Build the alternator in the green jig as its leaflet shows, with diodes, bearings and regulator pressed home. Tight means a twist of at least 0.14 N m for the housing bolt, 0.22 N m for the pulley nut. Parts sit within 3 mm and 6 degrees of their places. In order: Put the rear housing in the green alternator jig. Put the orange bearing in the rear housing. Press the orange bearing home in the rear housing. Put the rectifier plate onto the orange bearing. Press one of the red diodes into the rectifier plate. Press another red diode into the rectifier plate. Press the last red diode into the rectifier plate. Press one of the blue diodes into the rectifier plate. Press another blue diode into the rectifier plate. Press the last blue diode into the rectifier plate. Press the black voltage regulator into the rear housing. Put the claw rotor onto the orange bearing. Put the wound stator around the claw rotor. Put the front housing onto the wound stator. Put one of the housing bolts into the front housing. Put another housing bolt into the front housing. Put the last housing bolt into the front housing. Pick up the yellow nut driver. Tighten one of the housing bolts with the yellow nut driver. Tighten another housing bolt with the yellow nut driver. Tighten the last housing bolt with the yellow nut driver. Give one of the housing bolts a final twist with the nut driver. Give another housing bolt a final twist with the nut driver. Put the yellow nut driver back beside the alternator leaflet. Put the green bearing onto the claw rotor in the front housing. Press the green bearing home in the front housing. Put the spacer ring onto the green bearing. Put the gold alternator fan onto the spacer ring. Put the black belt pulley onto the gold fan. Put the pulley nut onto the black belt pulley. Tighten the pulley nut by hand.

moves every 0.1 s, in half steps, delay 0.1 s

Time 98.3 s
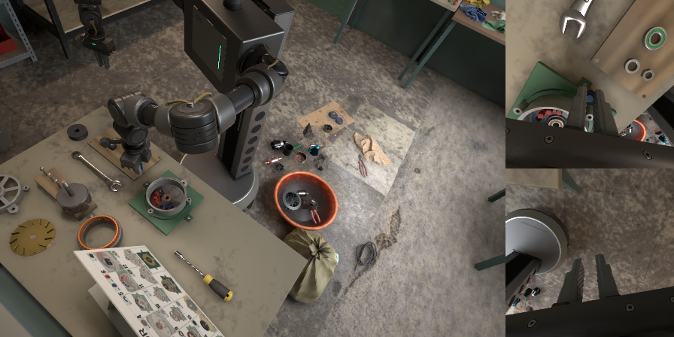C554 R387718512500600500405500531018e376623566 L448726389499600500525500597010e499628362

L569494415500514500500e587490463
L563496424500512500500
L553500437500512500500
L537512456499508498500
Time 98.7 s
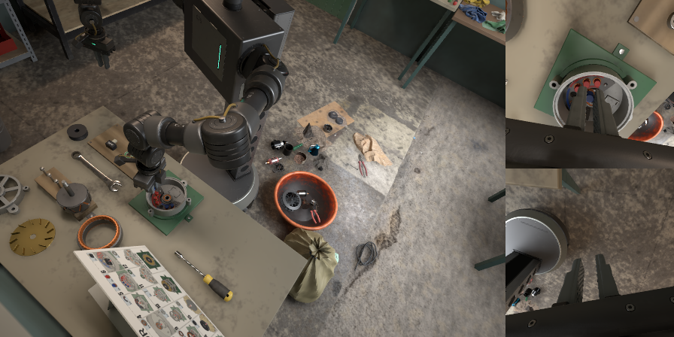C554 R387718512500600500405500531018e376623566 L462725373499600500534500594010e515627355

L522522472499504498500
L509530488
L502532496
L500526500
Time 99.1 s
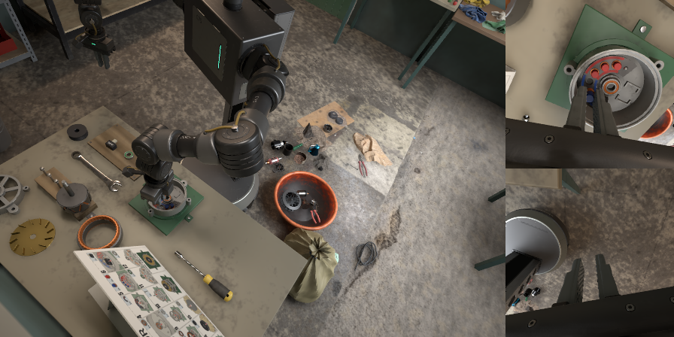C554 R387718512500600500405500531018e376623566 L466730368500600500537500593010e517631354

L500518500
L498512501
L498508501
hold
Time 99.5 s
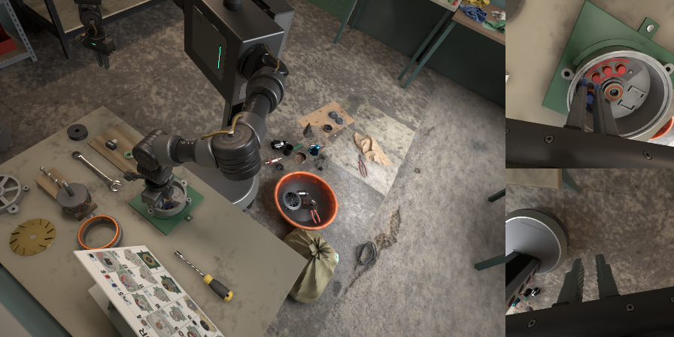C554 R387718512500600500405500531018e376623566 L466733368500600500537500593010e517633354

hold
hold
L503504500
L503510500
L501514502500502500500
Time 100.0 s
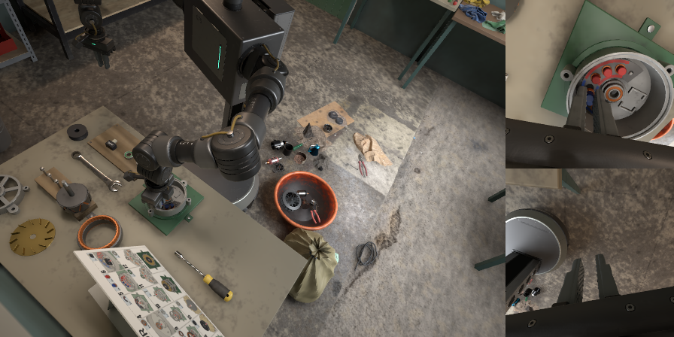C554 R387718512500600500405500531018e376623566 L466734368500600500537500593010e517634353

L500516500
L500514500
L500512500
L500514500
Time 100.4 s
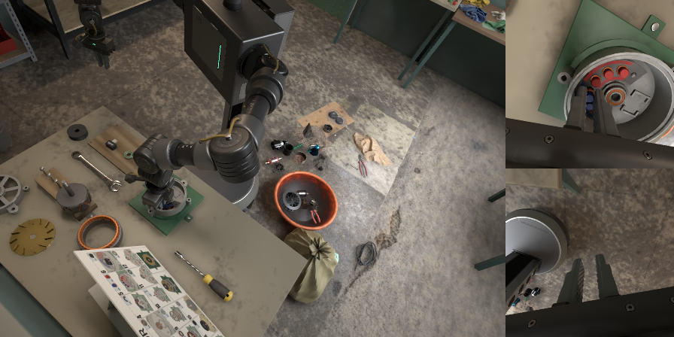C554 R387718512500600500405500531018e376623566 L466737368500600500538500593010e516635353

L503518500
L500518500e500522497
L501520502e500528497
L501524502
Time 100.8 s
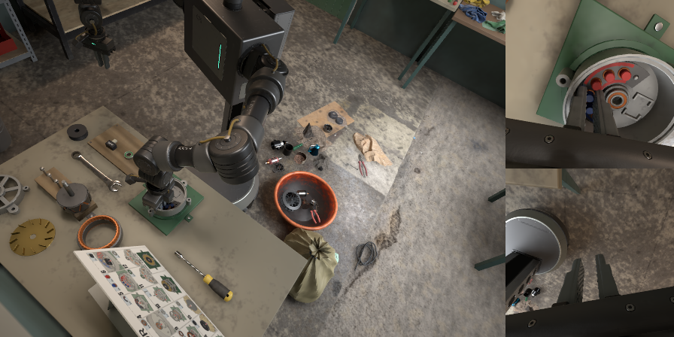C554 R387718512500600500405500531018e376623566 L466739368499600499538501592011e516638353

L503524500
hold
hold
hold
R501500487500500500525
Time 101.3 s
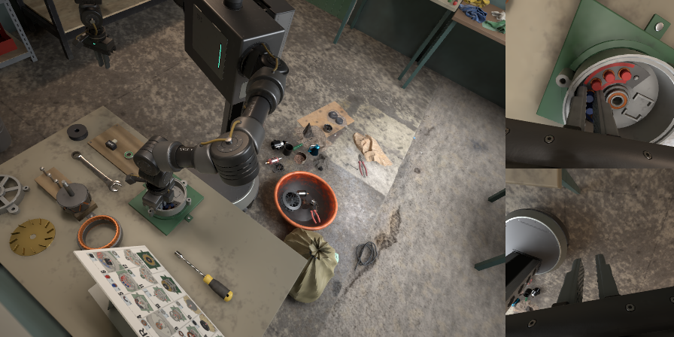C554 R387718512500600500405500531018e376623566 L466739368499600499538501592010e516638353

R504502475500502500500 L501520502
R510506453500504500500 L501516502
R518508433502504499500 L503510500
R523510413500506500500 L503508500
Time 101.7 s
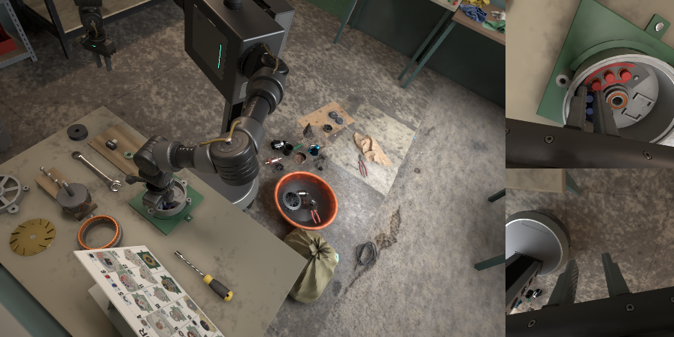C554 R389719504500600500405500533043e375623557 L466739368499600499538501592010e516638353

R527512401500506500500 L503506500502500499510
R529512397500506500500e506502389 L501506502502500499506
R529512394500506500500e513504386 L503504500
R529512394498508501500e518508393 L502496499
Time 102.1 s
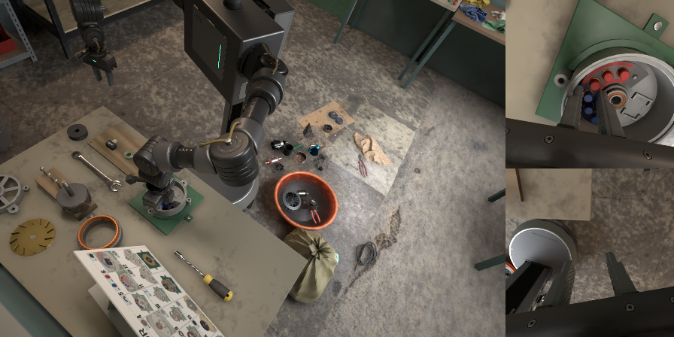C554 R394721486500600500407500536043e376624534 L466739368500600500538500592017e516638353

R529514397500508500500e521510400 L502482499
R530514399500508500500 L500456500
R528512400498506501500 L500434500
R530512399498506501500 L503428498500498500500
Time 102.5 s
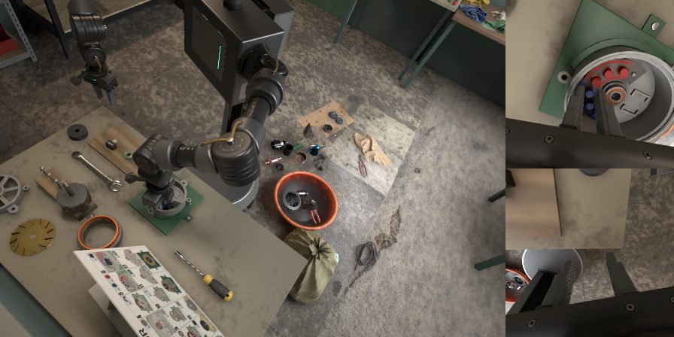C554 R401724462500600501409500542043e382627512 L466731368500600500538500592016e519634353

R528512400498506501500 L507438492500492500500
R527514398500508500500 L516460478500482500500
R527512398497508500500 L529482462500470500500
R527512411497506500500 L545500442500456500500e555502490
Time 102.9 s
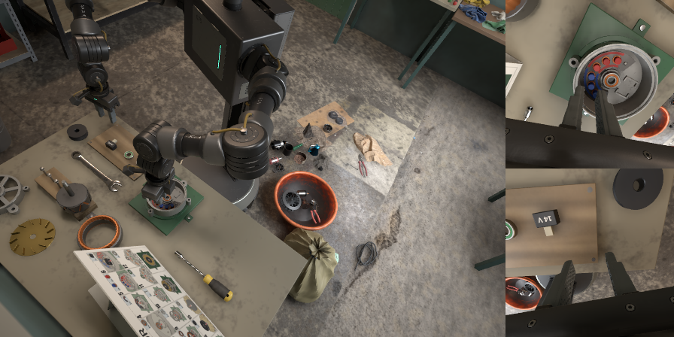C554 R406727444500600501411500546043e391632494 L468722365499600500530500596016e525629352

R522508425498504501500 L557510429502444499500e562508489
R514506448 L565512420502438499500
R509504468498502501500 L567512419500436500500
R503502488 L567514419499434498500
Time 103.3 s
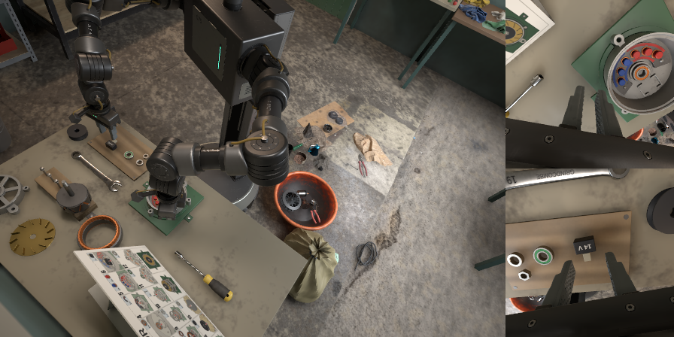C554 R410728430500600500412500548043e399634484 L480724350499600501490499599016e539632350

L566514417499434498500
L566512417500434500500
R500500500 L567512416500434500500
L567514416499436498500
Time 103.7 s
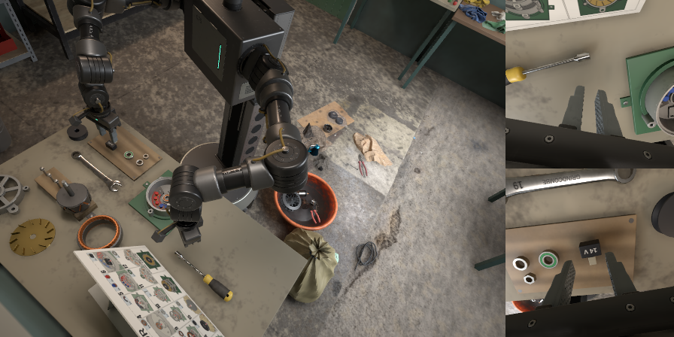C554 R410729429500600500413500549043e399634484 L494726333499600501445499583016e550637350

R502500499 L567514419499436498500e528510502
L558512427497442500500e518508501
L549508439497452500500e513508501
L532506456500466500500
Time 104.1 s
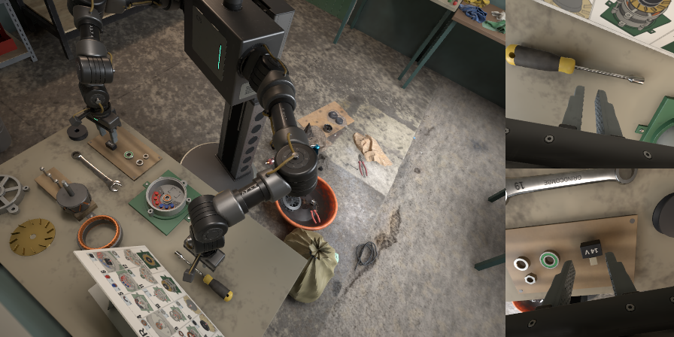C554 R410729428500600500413500549043e399634484 L507729316499600500415499552016e554639350

R498500501 L518502474500480500500
L508502487
hold
hold
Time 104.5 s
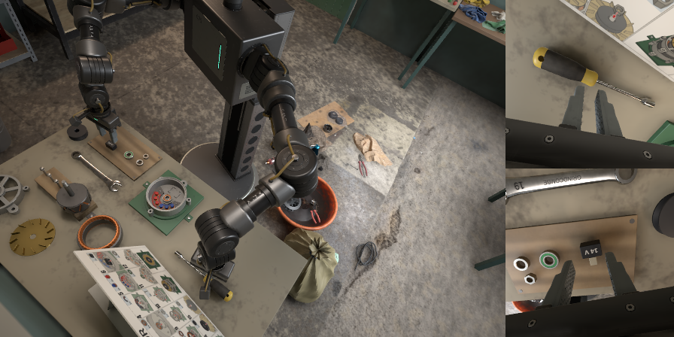C554 R410729428500600500413500549043e399634484 L511730311499600501409499541016e554640350

hold
hold
R500506500
R498514501500502500500
R498526501
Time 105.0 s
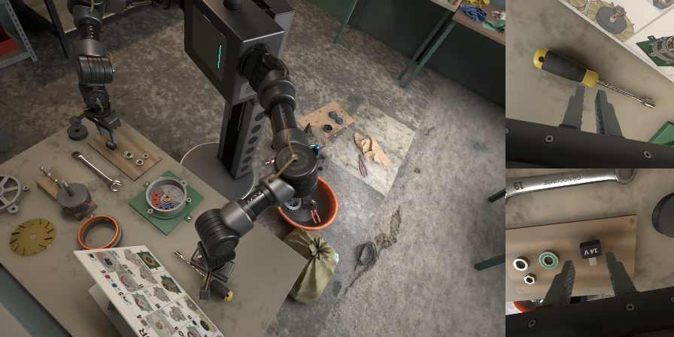C554 R410729428500600500413500549043e399635484 L511730311499600500409499541016e554640350

R498534501500504500500 L501498502500498500500
R498532501
R498528501 L500500500
R500526503
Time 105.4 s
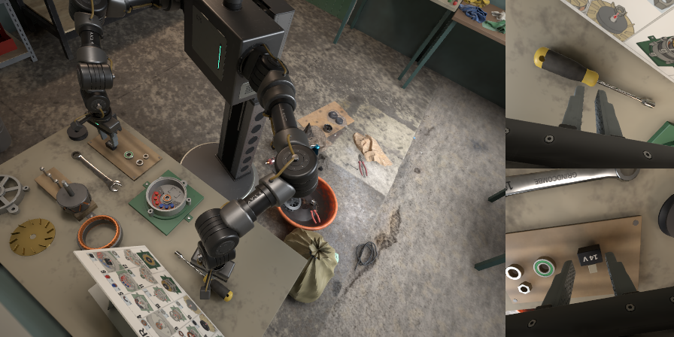C554 R410736429500600500414500551043e399640483 L511730311499600500408499540016e554640350

R500526500
R500522500500500500500
R500516500
hold
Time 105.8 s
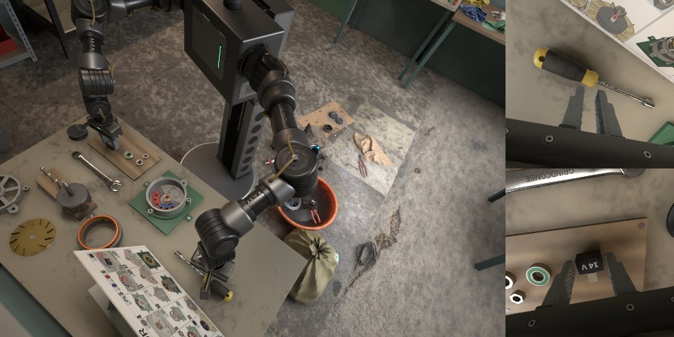C554 R410741429500600500414500551043e400643482 L511730311499600500408499540016e554640350

hold
R501500502500500500460
R500500500500500500460
R500500500500500500460
hold
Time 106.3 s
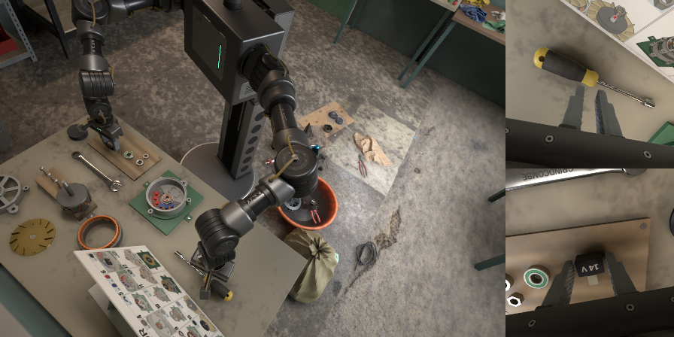C554 R410741429500600500414500551035e400644482 L511730311499600500408499540016e554640350

R501498502500500500490
R500498500500500500490
R498500501500500500490
hold
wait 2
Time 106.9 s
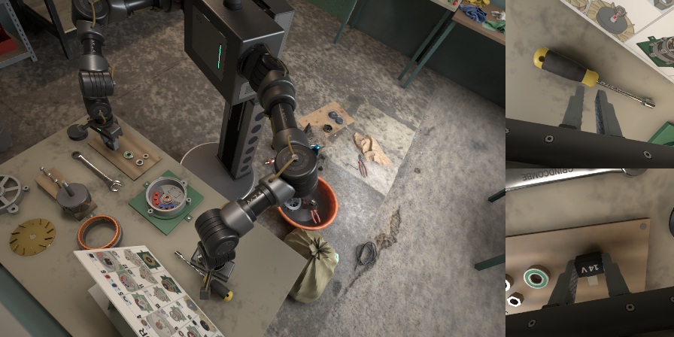C554 R410741429500600500414500551033e400644482 L511730311499600500408499540016e554640350

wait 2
R500490500
R504482502
R512470509
R525462517
R540448528e490454517
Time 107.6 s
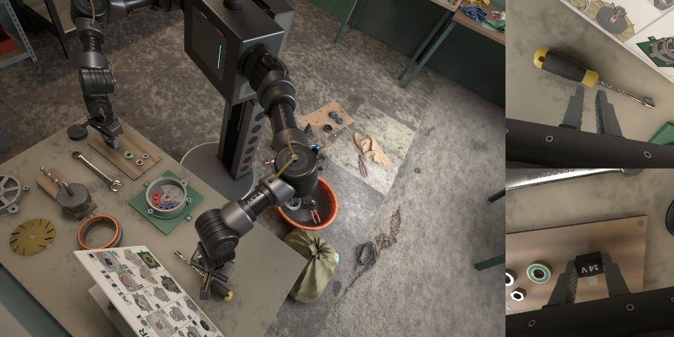C554 R411737430500600500414500551033e399640484 L511730311499600500408499540016e554640350

R553436538
R557430540
R553434538
R538452529
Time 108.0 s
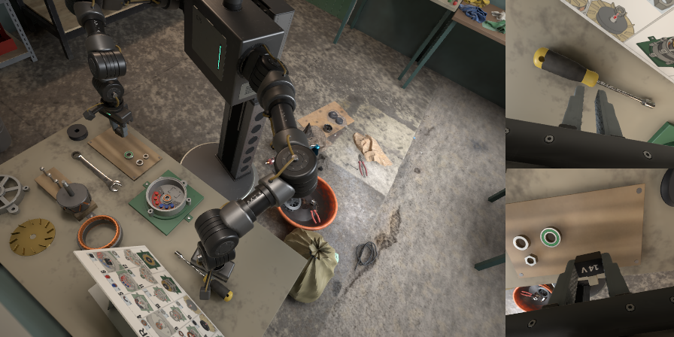C554 R422724437499600499414500551033e397629488 L511730311499600500408499540016e554640350

R524472519
R512488509
hold
R500498500
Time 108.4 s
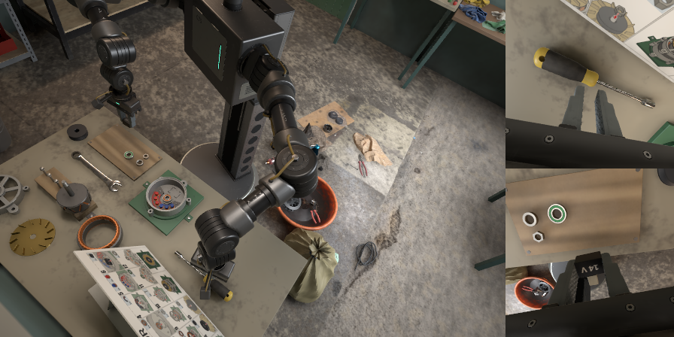C554 R426719440500600500414500551033e397626489 L511730311499600500408499540016e554640350

hold
hold
R502500499 L501498502 B498500504
B494500516
B488500533
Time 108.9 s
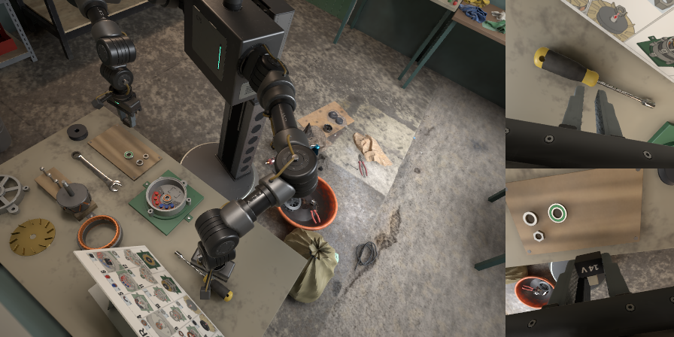C554 R428719439500600500413500549033e398626487 L515730312500600500408500539016e558640351

L508500501 B483499550
L511500502 B479499561
R507498500 L508500501 B476499565
L501498502 B476499564
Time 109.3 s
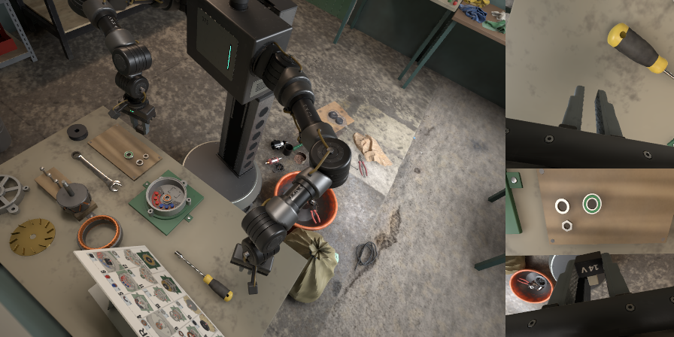C554 R449719430500600500406500534033e411626472 L556730320499600500403499522016e591640366

B479499558
B483499547
R496500501 B489499531
L493500498 B496500514
